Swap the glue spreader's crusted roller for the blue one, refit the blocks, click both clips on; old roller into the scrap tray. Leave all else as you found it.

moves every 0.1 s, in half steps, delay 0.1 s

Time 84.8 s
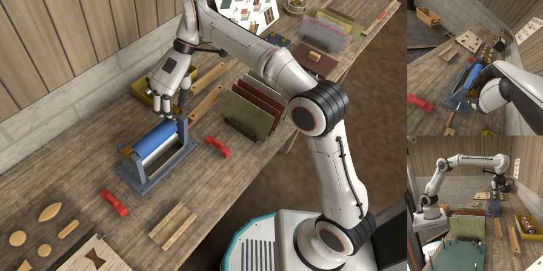C555 R490689403507600501436505424021t522546676i533589678m509589677r486560580l469560572e572623353

R502508498t502519494i499490497m499491497
Rt501506498i500497499m500497499
R502502500500500498500t500499500i500501500m500501500
Rt500499500i500502500m500502500
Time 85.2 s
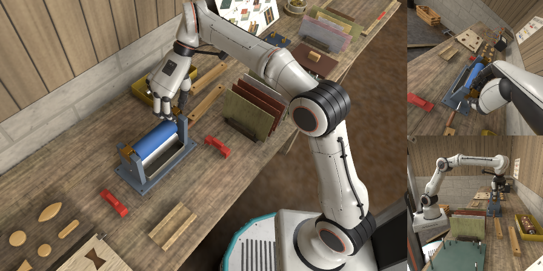C555 R490690403507600502436505424024t522544676i534589678m509589677r486560580l469560572e572623353

Rt500499500i500502500m500502500
Rt500498500i500502500m500502500
Rt500495500i500504500m500504500r500499502l500499502
Ri500505500r501496504
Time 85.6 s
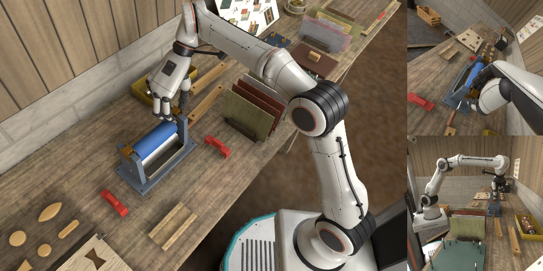C555 R490690403507600502436506424030t522541676i534592678m509593677r486560580l469559573e572623353

Rt499496500i500505500r500498508l501497507
Ri500504501m500501501r500499506l501499504
Rr500500504l501498507
Rt500499501r500500503l501499506
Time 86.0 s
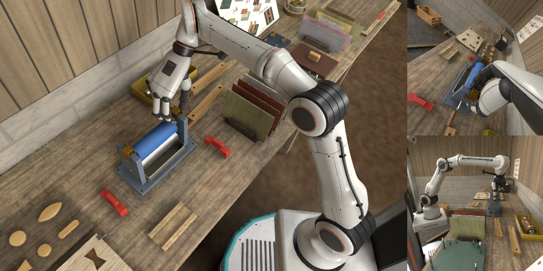C555 R490690403507600502436506424037t521538676i534596678m509595678r486557588l469557579e572623353

Rr500500503l501498504
R500496498r500500503l500500502
R500472498r500500503l500500501
R504448497i500499500r500500503
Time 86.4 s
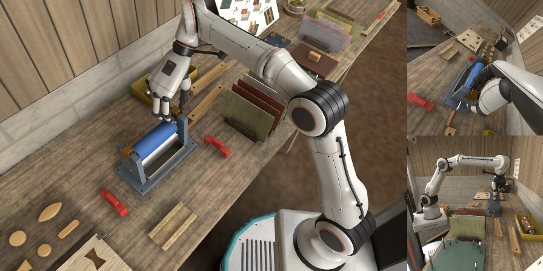C555 R490688403507600501436506424038t521537677i534598678m509596678r486557592l469555584e571623353

R513446496500510502500
R521458495500522502500i500498500
R527472493500532502500
R529482492500536502500
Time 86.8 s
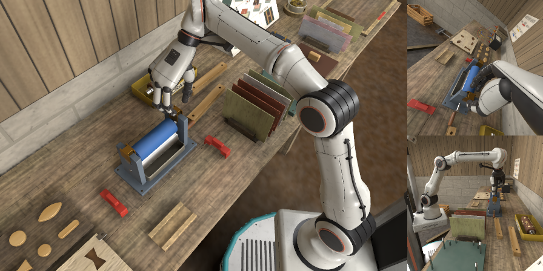C555 R493679402506600500425505434037t521537677i534596678m509596678r486557594l469555584e577618348

R532488490500536502500
R534490490502536502500
R533492492502534502500
R531494492502534502500t500498500i500502500m500502500
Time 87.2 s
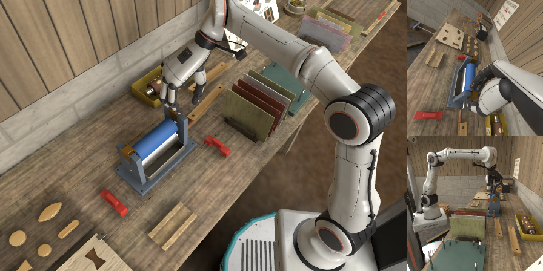C555 R500677400505600499410504457037t521537677i534596678m509596678r486557594l469555584e588611338

R531498492502536502500t500493500i500507500m500508500
R532500490502536502500t500488500i500513500m500513500
R532504490502536500500t500484500i500516500m500516500
R531506492502534500500t500483500i500517500m500516500
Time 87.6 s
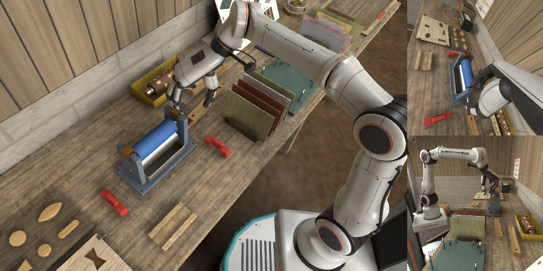C555 R507678399504600498401504484063t521525677i534609679m509609678r486557594l469555584e597607326

R531508492502534502500t500483500i500516500m500516500
R529510492502536502500t500483500i500516500m500516500
R529512492502536500500t500485499i500515499m500515499
R529516492502534500500
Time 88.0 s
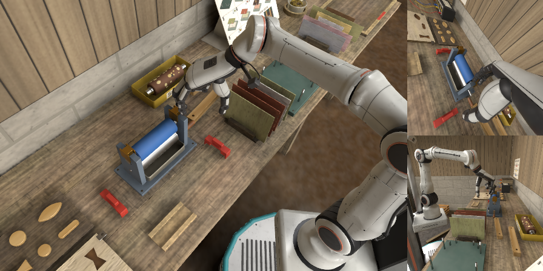C555 R513680397502600498401503512107t521503677i534631678m509631678r486557594l469555584e605605316

R531520492504534501500t500495500
R531524492504534501500i500501500m500501500
R530530490502536500500
R529540492502536498500
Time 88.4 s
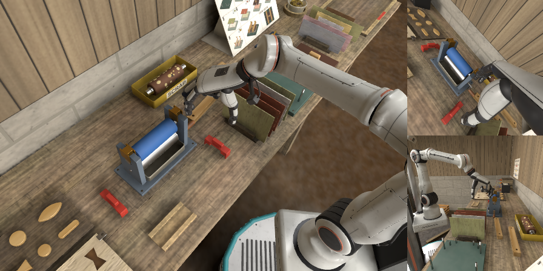C555 R520686396501600498408501539117t521497677i534635678m509635677r486557594l469555584e612606306

R529554492502534498500
R527566491502532498500
R523580493502528498500
R517582496502520498500
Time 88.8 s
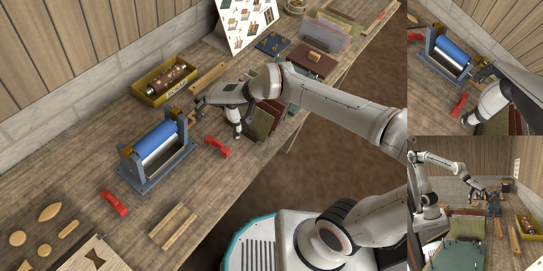C555 R526700394501600499420502561116t521498677i534635678m509635677r486557594l469555584e616607301

R508566497502510498500
R502544498
R502522500502500500500
R502508500
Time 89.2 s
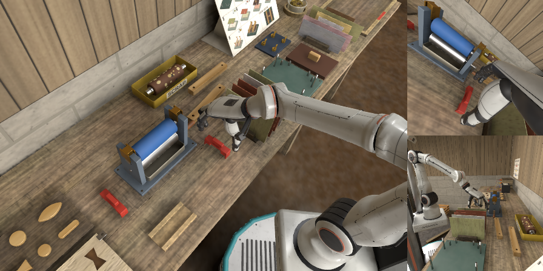C555 R527711394501600499424501564116t521498677i534635678m509635677r486557594l469555584e615606302

hold
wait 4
R498500500
hold
hold
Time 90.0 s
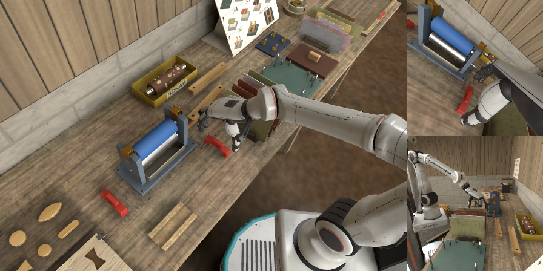C555 R527711394501600500423501564116t521498677i534635678m509635677r486557594l469555584e615606302

R500500500
hold
R500504500t500501499i500497500m500497500
R500524500t500502500i500498500m500498500
R500546500498498502500t500510501i500494501m499494500r500501497l501500498
R502554500t500503500i500498500m500498500r499500500l501500500
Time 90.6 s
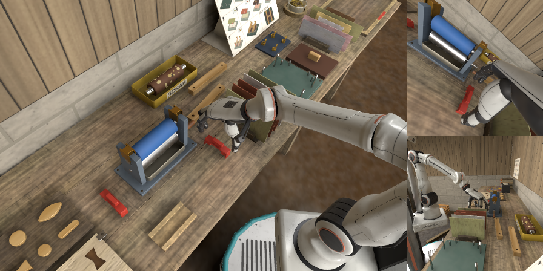C555 R527715394501600499423501564112t521499677i534633678m509633677r486557594l470555584e613606305

R502546500i500498500m500498501r500500501
R500530500t500502499i500497499m500495500
R500516500t500504500i500495500m500495500
Rt500505500i500494500m500495500
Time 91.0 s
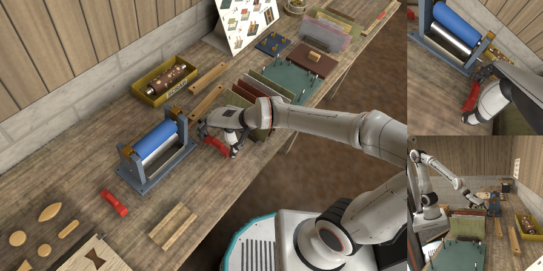C555 R527724394501600499423501564101t521505676i534628678m509627678r486557594l470555584e610606308

Rt500505500i500494500m500495500
Rt500500501i500499500m500495500
Rt500506501i500498501m500498500r500500499
Rt501519500i499492500m500494499r500500496l500501497
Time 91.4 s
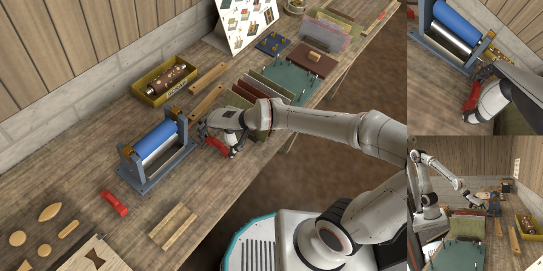C555 R527724394500600499423501564097t521505677i534624678m509623678r486557594l470555584e610606308

Rt501530498i499487500m500489499l501500496
Rt501531497i499485499m500486498r500500496l501501496
Ri499484500m500485498r500500496l501501496
Rr499500496
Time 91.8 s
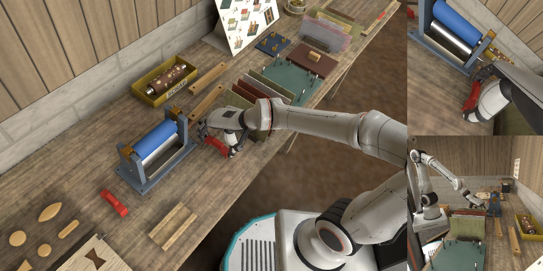C555 R527724394500600499423501564093t521509677i534624678m509624678r486557589l470556580e610606308

Rt502529498r499501496l500501497
R500494500m499485498r500501496l500501497
R498470500
R498440500r500501496l500501497
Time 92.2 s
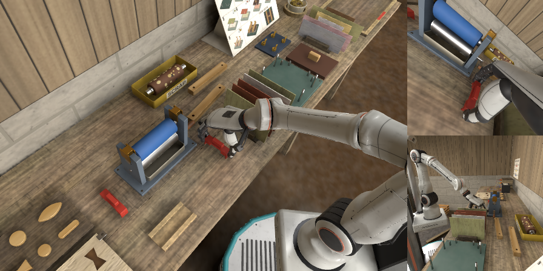C555 R527723394500600499423501564093t521509677i534624678m509624678r486558584l470558576e611606307

R494416499
R490406501
R483400504r499502499l500501499
R475400507
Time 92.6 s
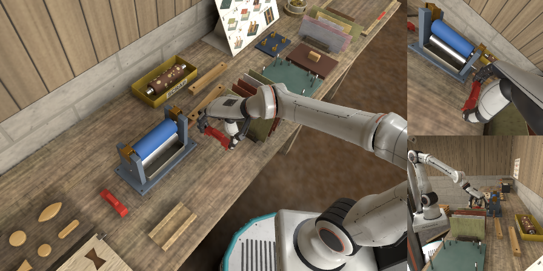C555 R525705394500600499423500564093t521509677i534624678m509624678r486559581l469559573e616607301

R465408507
R456412510r500502499
R444420515
R431430515
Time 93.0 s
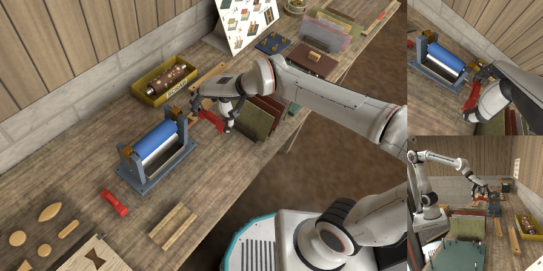C555 R516685396500600499423501564093t521509677i534624678m509624678r486561580l469560572e614606305

R421448518
R415464519
R417490519500502502500
R427510517
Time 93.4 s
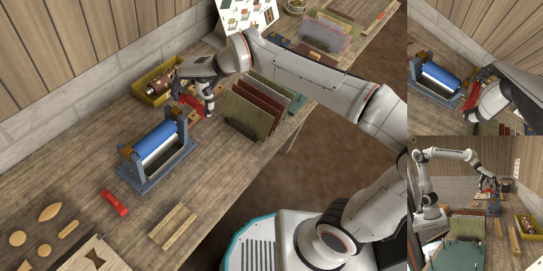C555 R499675400501600499423502564093t521509677i534624678m509624678r486561579l469560572e603606316

R452524510
R479526503
R496516501
hold
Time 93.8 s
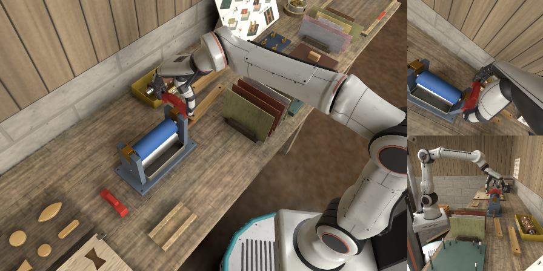C555 R490680402501600498423502564093t521509677i534624678m509624678r486561579l469560572e598606320

hold
hold
hold
hold
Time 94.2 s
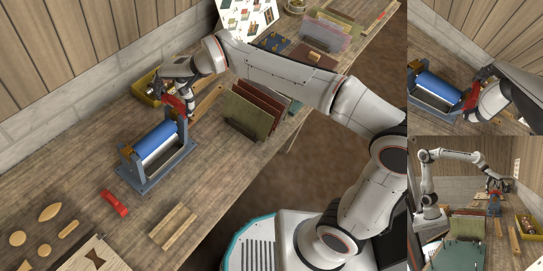C555 R490680403500600499423501564093t521509677i534624678m509624678r486561579l469560572e598606320

hold
hold
hold
R502498498
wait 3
R502512498
R502524498502498500500
R502526498
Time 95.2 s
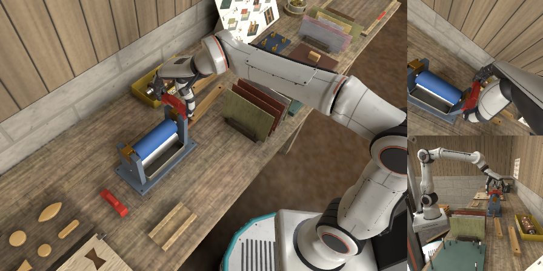C555 R490681402500600499423501564093t521509677i534624678m509624678r486561579l469560572e598606320

R502522498
R502522500
R502522500
R502520500
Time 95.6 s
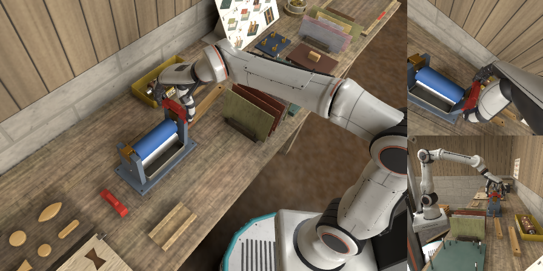C555 R490687402500600500423500564093t521509677i534624678m509624678r486561579l469560572e598606320

R502518498
R500524498
R500526498
R502524498
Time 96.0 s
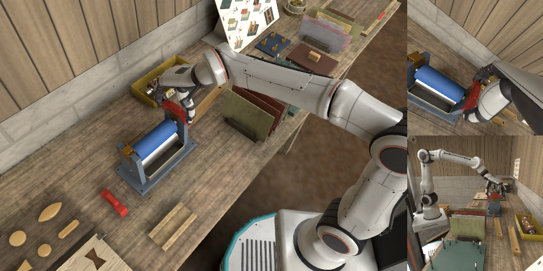C555 R490688403500600500423500564093t521509677i533623678m509623678r486561579l469560572e598606320

hold
R502514498
R502504498
R502496498
R502490498
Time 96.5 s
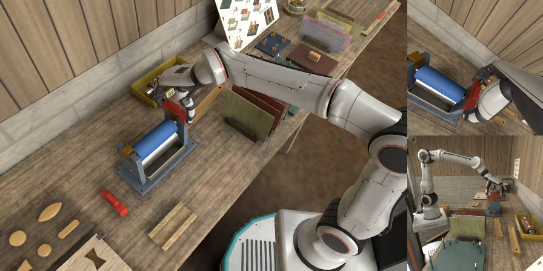C555 R490688403500600499423501564093t521509677i533624678m509624678r486561579l469560572e597606320

R502490498
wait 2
R502496498t501515500i500492500m500493499
R502500498t500499500i500499500m500499500
Ri500501500m500501500
Rt500499500i500501500m500501500
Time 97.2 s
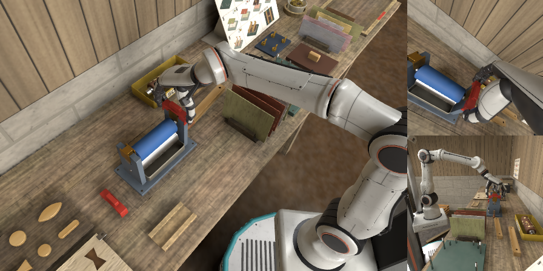C555 R490688402500600499423500564098t521507677i534626678m509626678r486561579l469560572e598606320

Rt500499500i500502500m500502500
Rt500498500i500502500m500502500
Rt500495500i500505500m500505500r500497504l501497503
Rm500504500r500498504l500498504
Ri500502500r500497509l501497508
Rr500499506l501499505
